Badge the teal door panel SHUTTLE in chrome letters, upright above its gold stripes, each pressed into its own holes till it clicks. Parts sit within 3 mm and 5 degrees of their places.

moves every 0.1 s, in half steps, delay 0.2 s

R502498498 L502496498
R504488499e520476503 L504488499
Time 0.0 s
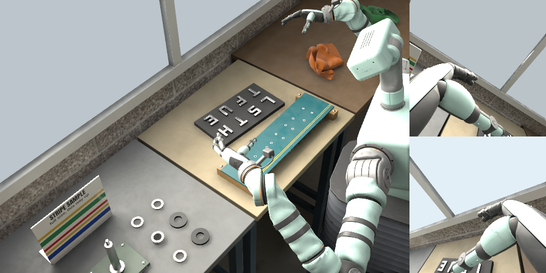C545 R561752633426527438436503577081t513490603i518589604m503590605e655798638 L503740483517516597598503482081t513510603i518411604m503411605e565773393

R506470499502500502500e550436506 L507472497e498488502
R507456497e560406504 L509456497502500502500e495476503
R507452497e555396501 L507452497e498460502
R504454499e545400499 L502454498e498452500
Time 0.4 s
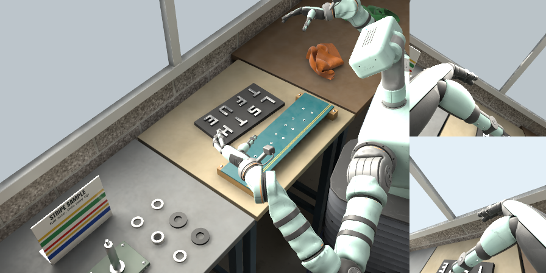C545 R562746632426527438436502577081t513490603i518589604m503590605e664785639 L504734482517516597598504482081t513510603i518411604m503411605e564770393

R500466502e535412498 L498466502e498458502
R495484503498500498500e529434499 L495482503498500498500
R495498503e516462501 L496496501
Re504488503
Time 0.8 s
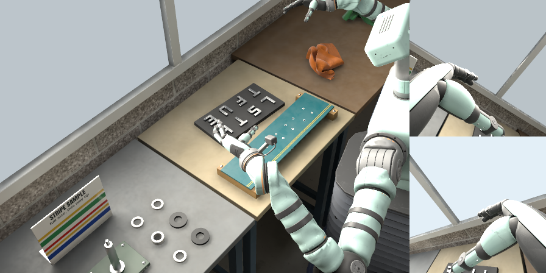C545 R562738632426526438436502577081t513490603i518589604m503590605e671770639 L504727482518515597598504482081t513510603i518411604m503411605e564763393

hold
hold
hold
L504496499 B500502501
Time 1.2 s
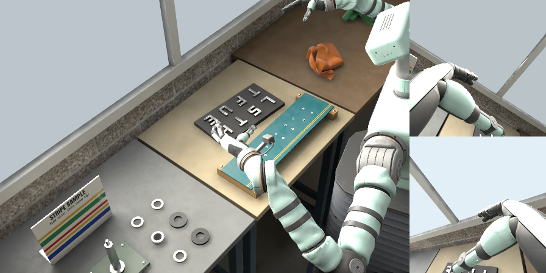C545 R561740633427527438436503577081t513490603i518589604m503590605e673765639 L503728483518516597598503482081t513510603i518411604m503411605e564762393

B500511506
B499524513
B499536519
B499547524
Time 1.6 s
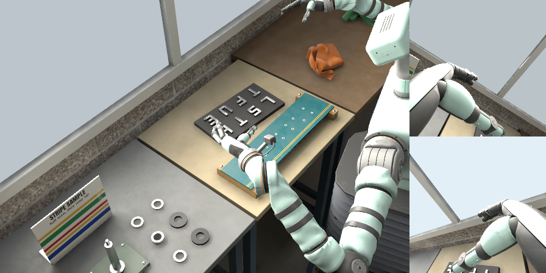C545 R559740631427526437435504576081t513490603i518589604m503590605e671765638 L503727480516517597598503483081t513510603i518411604m503411605e564762391

B498555528
B498560531
B498562533
B497561532
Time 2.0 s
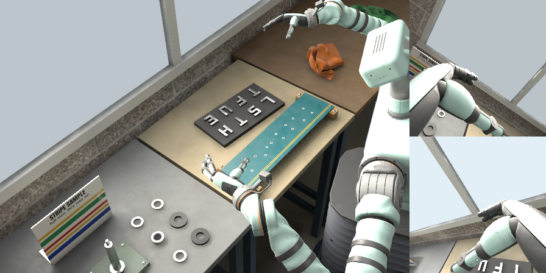C545 R540739602433527431429503571081t513490603i518589604m503590605e653764622 L495728448509516598600503491081t513510603i518411604m503411605e565762369

B497556530
B498549526
B499540521
B500529515
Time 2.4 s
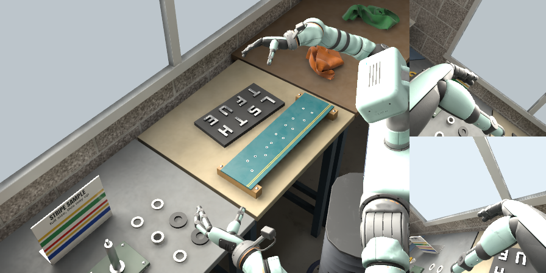C545 R521739568439527425423503564081t513490603i518589604m503590605e632765599 L492728410499516599600503500081t513510603i518411604m503411605e568762338

B500516509
hold
hold
hold
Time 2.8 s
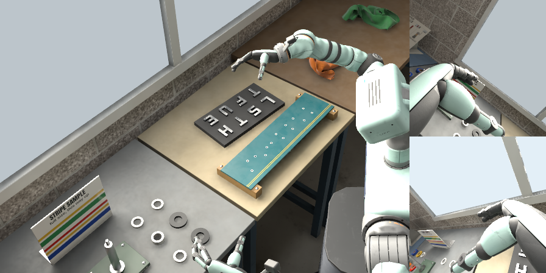C545 R514739554442527423420503561081t513490603i518589604m503590605e622765586 L491728394495516599600503504081t513510603i518411604m503411605e571761322

R503496496
hold
hold
hold
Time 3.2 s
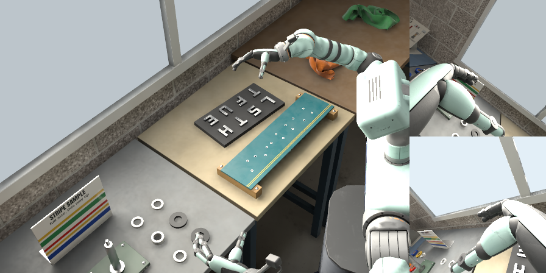C545 R515739556442527423420503561081t513490603i518589604m503590605e622765586 L491727396495516599600503504081t513510603i518411604m503411605e571762322

hold
hold
hold
R502498498
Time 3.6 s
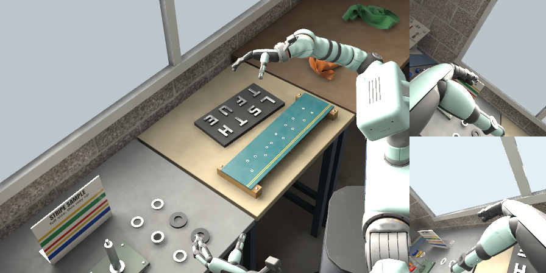C545 R515739555442527423420503561081t513490603i518589604m503590605e622765586 L491728396495516599600503504081t513510603i518411604m503411605e571762322

R499502494500500498500
R494510487499498494500
R488518478496496489500e479500503
R483526469494494485500e469504501
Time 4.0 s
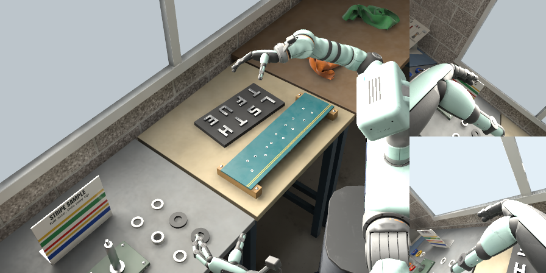C545 R514740554443528423420504560081t513490603i518589604m503590605e622764586 L491728396495516599600503504081t513510603i518411604m503411605e571762322

R478536460495494481500e463498502
R478544452498494477500e457492501
R477552445499494471500e451490502
R479556442499496467500e447484501
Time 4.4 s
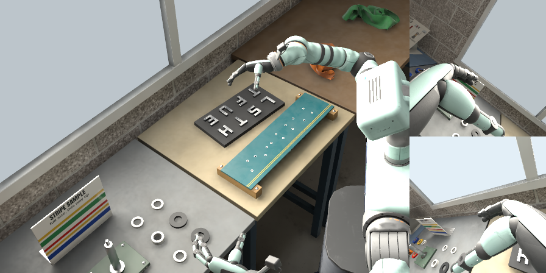C545 R510748546450532419419517557081t513490603i518589604m503590605e616764587 L491728396495516599600503504081t513510603i518411604m503411605e571762322

R482564440502498464500e441480498
R485566443506500463500e443472499
R491566448510502463500e442464496
R497568457516506462500e442460494
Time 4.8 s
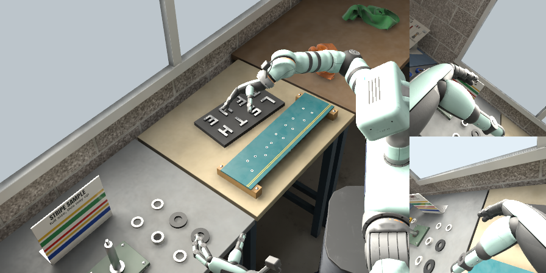C545 R505762533462543418425537555081t513490603i518589604m503590605e604761587 L491728396495516599600503504081t513510603i518411604m503411605e571762322

R503568470520512463500e445454491
R509566485524518464500e449450489
R514560502528522466500e452444486
R517552521533526471500e458440485
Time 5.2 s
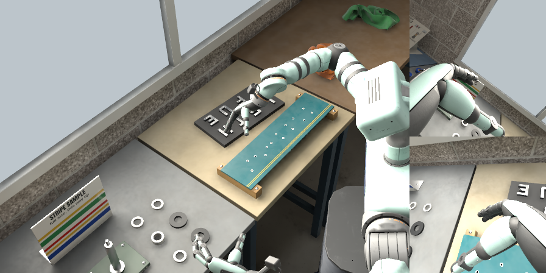C545 R504778525471562427442549565081t513490603i518589604m503590605e592752586 L491728396495516599600503504081t513510603i518411604m503411605e571762322

R520542538534530477500e468436484
R522530552536534482500e474436484
R524516565537538488500e479440482
R526506573538538492500e487442484 Le498502500
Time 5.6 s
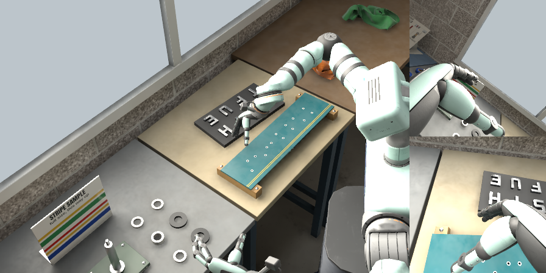C545 R508790532472583451467540586081t513490603i518589604m503590605e584739583 L491728396495516599600503504081t513510603i518411604m503411605e571762322

R529498580537538496500e493442483
R529486580535538500500e497448483
R532480576532536503500e501452484
R532478572530534505500e504456487
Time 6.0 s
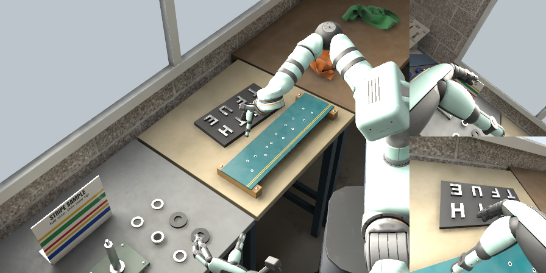C545 R513792549466593484496515599081t513490603i518589604m503590605e582726579 L491727396495516599600503504081t513510603i518411604m503411605e571762322

R529472566525530506500e506462487
R527474555521526506500e502468486
R525478545519520505500e504476490
R520480536515516505500e503482492
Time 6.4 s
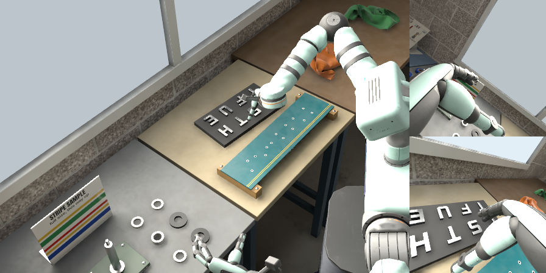C545 R520786567461591514523494597081t513490603i518589604m503590605e584715576 L491728396495516599600503504081t513510603i518411604m503411605e571762322

R516486525510512504500e501486494
R510492514506506501500
hold
hold
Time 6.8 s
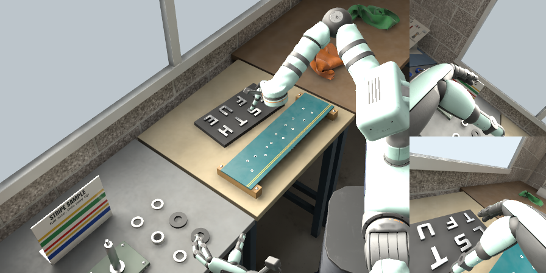C545 R523783573460588525531487594081t513490603i518589604m503590605e586712575 L491728396495516599600503504081t513510603i518411604m503411605e571762322

hold
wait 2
R504496501
R504494501
hold
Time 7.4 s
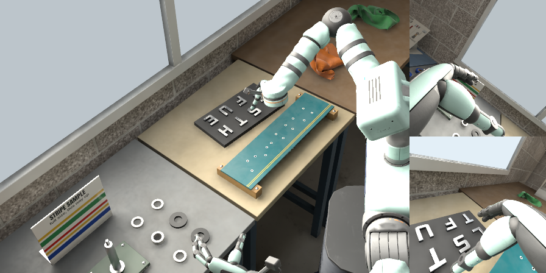C545 R523783573461588526531486594081t513490603i518589604m503590605e585712575 L491728396495516599600503504081t513510603i518411604m503411605e571762322

hold
hold
R502498500500498500500t500505501i500495501m500494500
R503498505501494496500t500511501i500489501m500489500
R502498512502484488500t500509502i500493502m500496500
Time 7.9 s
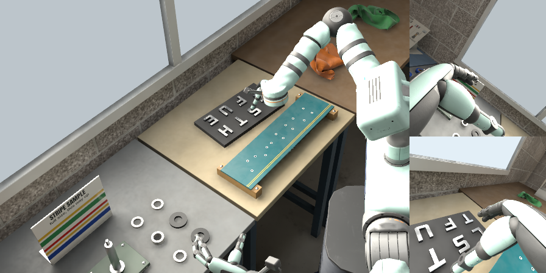C545 R523783573461588526531486594081t513490603i518589604m503589605e586711575 L491728396495516599600503504081t513510603i518411604m503411605e571762322

R499500518503472480500t501527501i499483502m500490500
R498510526502458474500t500502500i500497500m500496500
R499524532501448468500t500498499i500502499
R498536534500442465500i501506498e541532523
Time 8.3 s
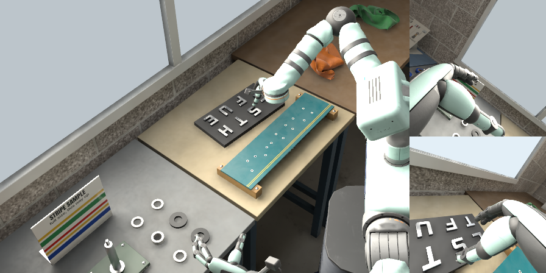C545 R523783576467592521513482598054t513509606i517573607m503578605e589712576 L491728396495516599600503504081t513510603i518411604m503411605e571762322

R496546534497440467500t500514499i500494500m500493499e540542525
R496554536493440470500t502538493i499477499m500486498e537540522
R498554534490442474500t500500499i500499500m500501500
R499550528491452480500t500483500i500509499m500507501
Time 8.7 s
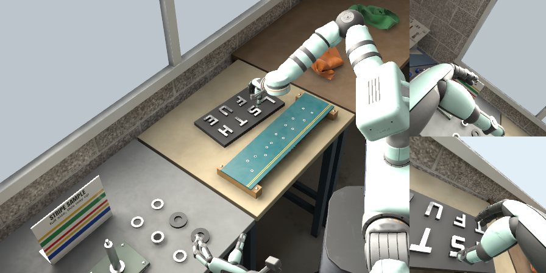C545 R522793583486599510466486593050t513511605i518573606m504573605e597718581 L491728396495516599600503504081t513510603i518411604m503411605e571762322

R499546520492462485500e503520507
R500534512493476491500e501520506
R501520506496488497500e499514504
R502508502e494500499
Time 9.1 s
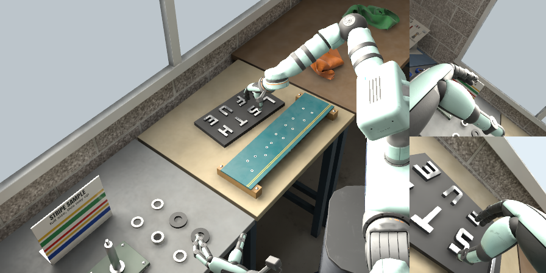C545 R522804588499600501436499577060t513504605i517576606m503577605e601723583 L491728396495516599600503504081t513510603i518411604m503411605e571762322

Re494500499
hold
hold
R502498500
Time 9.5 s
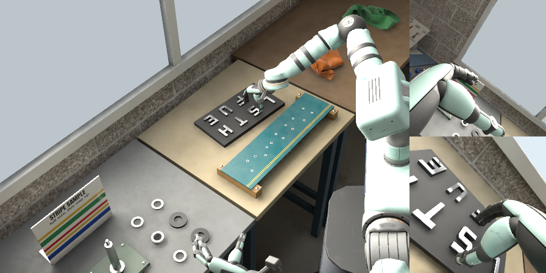C545 R522807588500600500434500575063t513502605i517577605m503577605e601724584 L491728396495516599600503504081t513510603i518411604m503411605e571762322

R504502503
R505504505
R505506505
R506508503
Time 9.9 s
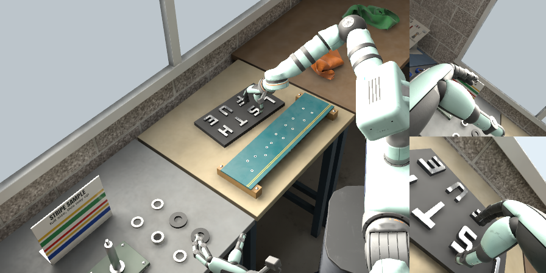C545 R522807589500600500434500575063t513502605i517577605m503577605e601725584 L491728396495516599600503504081t513510603i518411604m503411605e571762322

R504508501
R502508500
R502508500
R502508500
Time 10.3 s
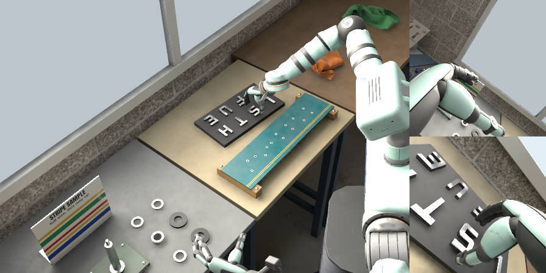C545 R522809589500600500434500575063t513502605i517577605m503577605e601725584 L491728396495516599600503504081t513510603i518411604m503411605e571762322

R502508500
R502508498
R502508498
R502508500
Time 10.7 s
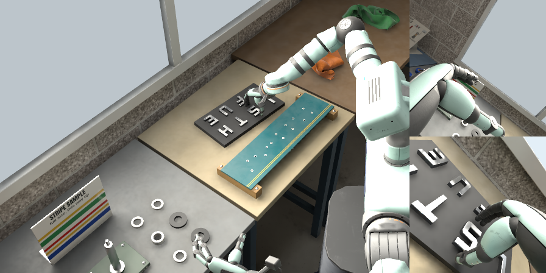C545 R522812590500600500434500575063t513502605i517577605m503577605e599726584 L491728396495516599600503504081t513510603i518411604m503411605e571762322

R502508500
R502496500
hold
hold
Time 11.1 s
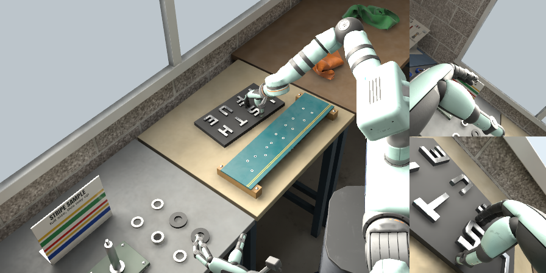C545 R522813589500600500434499575063t513502605i517577605m503578605e598727584 L491728396495516599600503504081t513510603i518411604m503411605e571762322

hold
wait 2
Rt500504500i500496500m500496500
R502494500t500505500i500495500m500495500
Rm500495500
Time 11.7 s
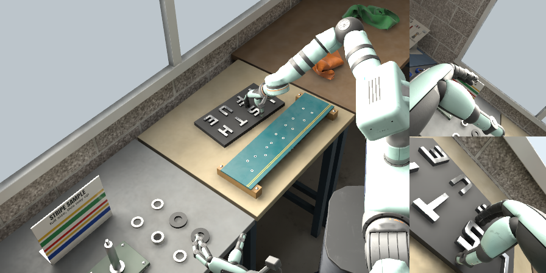C545 R522813589500600500434500575063t513502605i517577605m503578605e599727584 L491728396495516599600503504081t513510603i518411604m503411605e571762322

Rt500504500i500495500m500495500
Rt500504500i500495500m500495500
Rt500504500i500495500m500495500
Rt499504500i500495500m500495500
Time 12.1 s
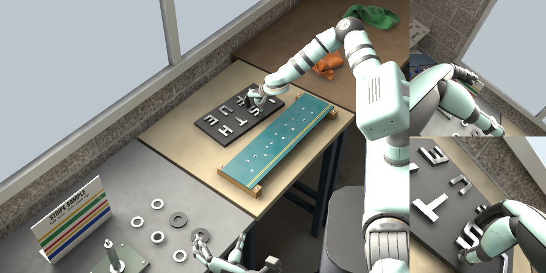C545 R522813590500600500434500575053t513507605i517572605m504572605e599726584 L491728396495516599600503504081t513510603i518411604m503411605e571762322

Rt499500500i500495500m500495500
Rt500503500i500499500m500499500
Rt501510499i500496499m500498499
Rt501517498i500493499m500497499
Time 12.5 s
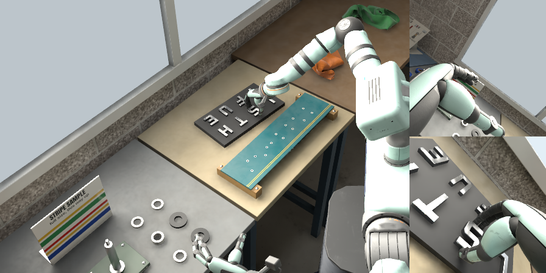C545 R522813590500600500434500575046t513509605i517567605m504567606e599726584 L491728396495516599600503504081t513510603i518411604m503411605e571762322

Rt501518498i500491499m500495499
Rt501518498i500488499m500493499
Ri500488498
Rt501517497
hold
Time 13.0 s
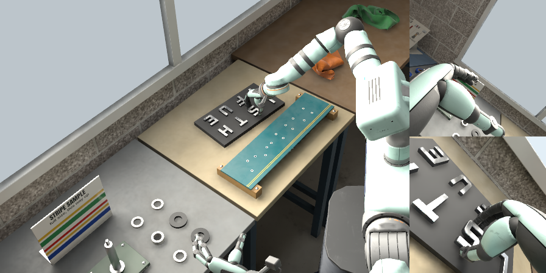C545 R522813590500600500434500575043t513511605i518566605m504567605e599726584 L491728396495516599600503504081t513510603i518411604m503411605e571762322

hold
R502492498
R502484498
R502472500
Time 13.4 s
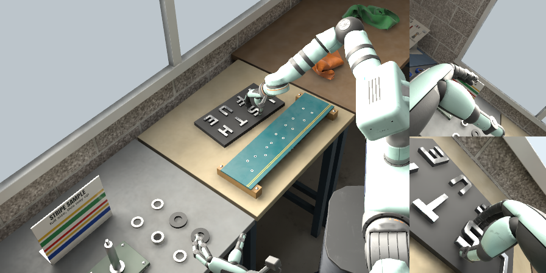C545 R522813589500600500434500575043t513511605i518566605m504566605e599726584 L491728396495516599600503504081t513510603i518411604m503411605e571762322

R502464498500502500500
R501462492500508500500
R500462486500516500500
R497464471500536500500
